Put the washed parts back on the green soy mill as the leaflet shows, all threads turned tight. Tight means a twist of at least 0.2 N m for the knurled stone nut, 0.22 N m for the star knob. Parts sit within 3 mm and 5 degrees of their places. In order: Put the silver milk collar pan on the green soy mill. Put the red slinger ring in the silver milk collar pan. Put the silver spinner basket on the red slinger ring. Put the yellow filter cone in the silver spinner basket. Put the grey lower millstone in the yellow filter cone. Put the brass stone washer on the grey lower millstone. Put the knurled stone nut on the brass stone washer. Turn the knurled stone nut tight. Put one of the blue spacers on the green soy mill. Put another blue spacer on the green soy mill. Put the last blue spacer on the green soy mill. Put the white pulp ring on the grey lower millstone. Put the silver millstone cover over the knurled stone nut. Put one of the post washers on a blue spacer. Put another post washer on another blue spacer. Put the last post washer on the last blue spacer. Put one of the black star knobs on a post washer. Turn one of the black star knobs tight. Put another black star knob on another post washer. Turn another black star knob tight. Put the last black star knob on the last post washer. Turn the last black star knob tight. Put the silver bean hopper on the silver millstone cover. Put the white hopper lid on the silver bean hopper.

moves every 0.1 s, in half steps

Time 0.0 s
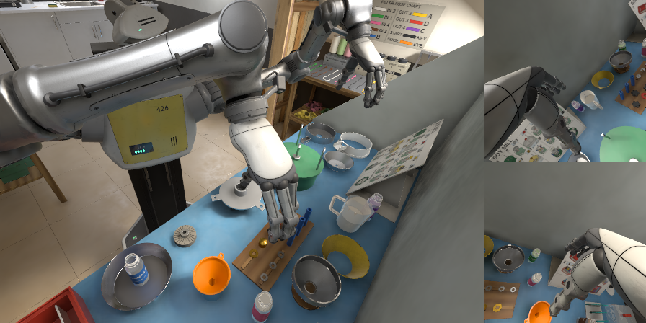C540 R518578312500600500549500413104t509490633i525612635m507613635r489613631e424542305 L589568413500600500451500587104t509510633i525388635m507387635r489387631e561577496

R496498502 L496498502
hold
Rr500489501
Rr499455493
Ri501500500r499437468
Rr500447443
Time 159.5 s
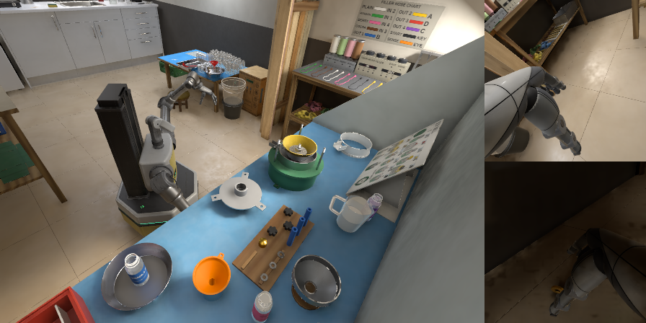C540 R569855365577562486482500402072t509490633i516610635m507547580r489544571e463811448 L443718682500600500402500483104t509510633i525388635m507387635r489387631e355727683

Rt500503500i500499500
R502500502t501506501i500496501
R504500504t501509500i500493500
R506500505500498500500t502510500i500493499
R506502505t502510500i500494499
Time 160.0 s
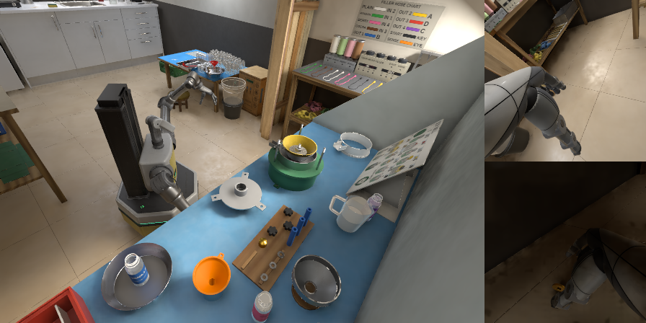C540 R570855366577562486483500401055t511502634i516599636m507547580r489544571e464811448 L444718682500600500402500483104t509510633i525388635m507387635r489387631e355727683

R506502505t502510500i500494499
R507504507500498500500t502510500i500492500
R507504507t502511500i500490500
R507504509500498500500t502511500i500490500
R507504509t502510500i500489500
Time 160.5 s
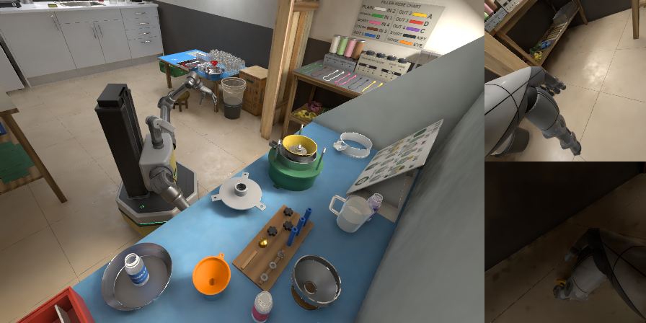C540 R572857368578562487484499401033t513518634i516586635m507547580r489544571e465810448 L444718682500600500402500483104t509510633i525388635m507387635r489387631e355727683

R507506507t501509500i500489500
R505506507500498500500t501507500i500489500
R506506505t501506500
R504506504t501506500i500495500
R502506502t500502500i500496500
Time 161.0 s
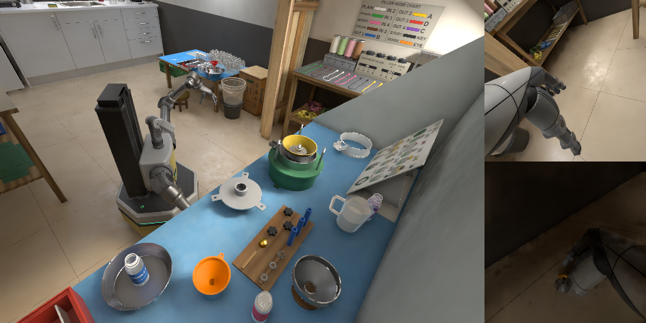C540 R574859370578562488485499401016t515528634i516573636m507547580r489544571e466808447 L444718682500600500402500483104t509510633i525388635m507387635r489387631e355727683

R502506502t500502500
R502504500i500497499
R500504500t500508499i501491498m500500498r500500498
R498506500t500501500i499500500m499500500r500499500
R498506500t500502500i500498500m499500500
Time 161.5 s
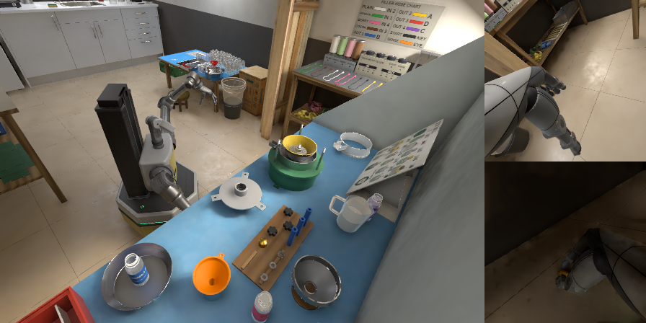C540 R574861370578562488485499401009t516532634i517568635m507547580r489543570e466808447 L444718682500600500402500483104t509510633i525388635m507387635r489387631e355727683

R500504498t499498501i499504501m500500501r500500501
R500504500
R500504500
Ri500501500
R500500500
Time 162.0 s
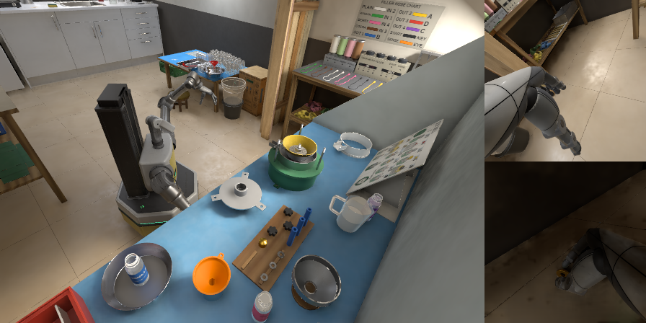C540 R574862370578562488485499401012t515531635i516570635m507547580r489544571e467807446 L444718682500600500402500483104t509510633i525388635m507387635r489387631e355727683

R498502502
R498502500
hold
hold
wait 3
R502498502
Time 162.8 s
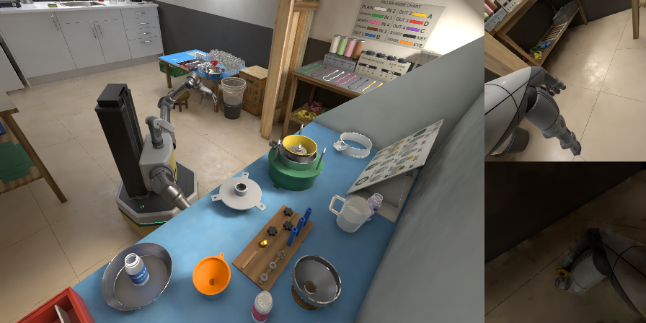C540 R574863370578562488485499401012t515531635i516570635m507547580r489544571e467807446 L444718682500600500402500483104t509510633i525388635m507387635r489387631e355727683

hold
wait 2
R498500500
R498502500
hold
R500500500
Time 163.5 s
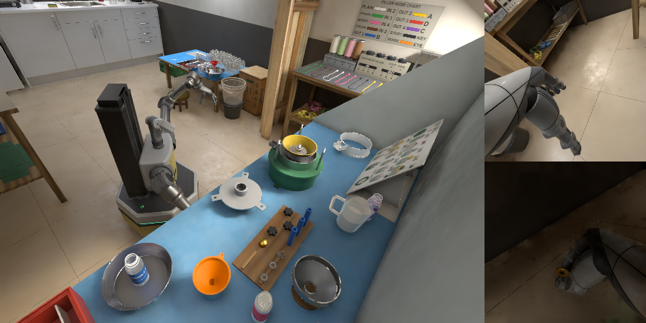C540 R574863370578562488485499401012t515531635i516570635m507547580r489544571e467807446 L444718682500600500402500483104t509510633i525388635m507387635r489387631e355727683

Rt501503500i500499500
Rt501506500i500496500
Rt501506500
Rt501505500i500496500
Rt501505500i501496500
Rt501505500i501496500
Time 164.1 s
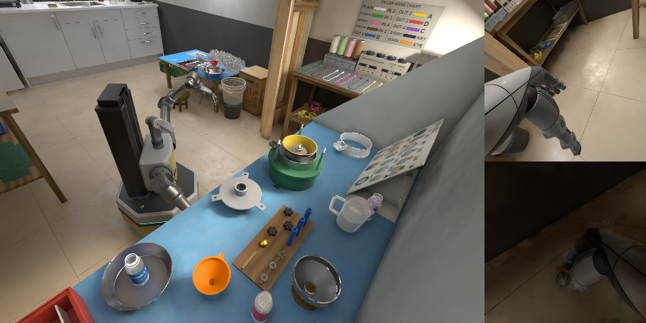C540 R574863370578562488485499401002t516538635i517565635m507547580r489544571e467807446 L444718682500600500402500483104t509510633i525388635m507387635r489387631e355727683

Rt501505500i501495500
Rt501505500i500496500
Rt501505500i500496500
Ri500495500
Rt500501500
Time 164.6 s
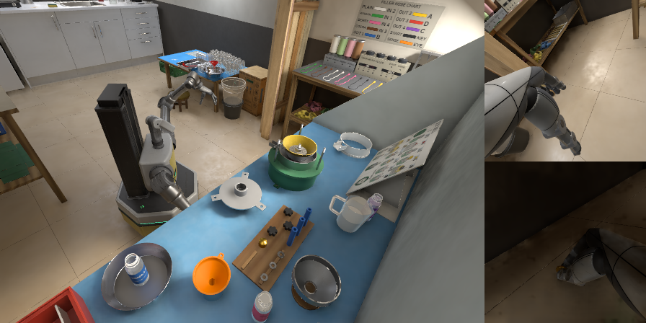C540 R574863370578562488485499401000t517545635i517560636m507547580r489544571e467807446 L444718682500600500402500483104t509510633i525388635m507387635r489387631e355727683

Rt501506498i501495498m500500499
Rt501512496i501491496m500500497r500500497
Rt502517493i503487494m500500496
Rt501515494i502487495r500500497
Rt501514495i502486495m500500497r500500497
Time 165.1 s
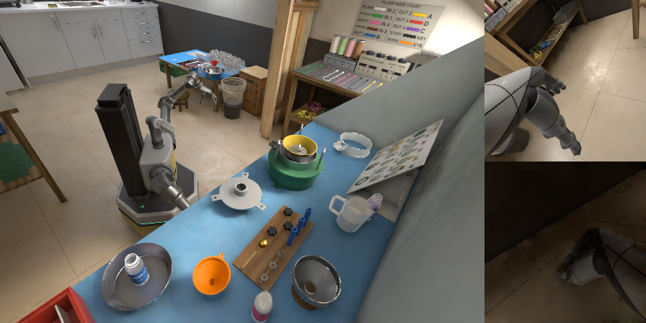C540 R574863370578562488485499401000t518547634i518558635m507547577r489544568e467807446 L444718682500600500402500483104t509510633i525388635m507387635r489387631e355727683

Rt501513495m500500497r500500497
Rt501514495m500500497r500500497
Rt501514495m500500497r500501497
Rt501514495m500500497r500501497
Rt501514495m500500497r500501497
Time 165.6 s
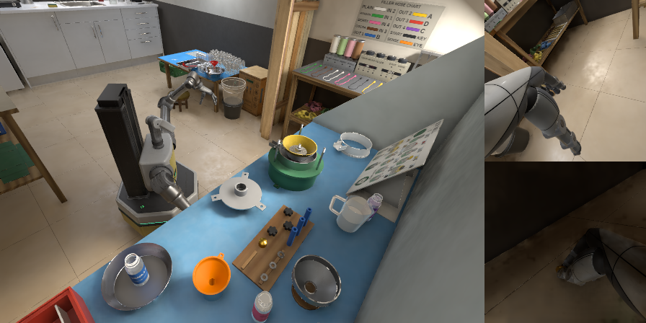C540 R574863370578562488485499401000t518546634i518558635m507547571r489545563e467807446 L444718682500600500402500483104t509510633i525388635m507387635r489387631e355727683

R498496500t501514495m500500497
R498494500t501514495m500501497r500501498
R500492502t501514495
R500490502t501514495r500502499
R500488500t501514495m500501499
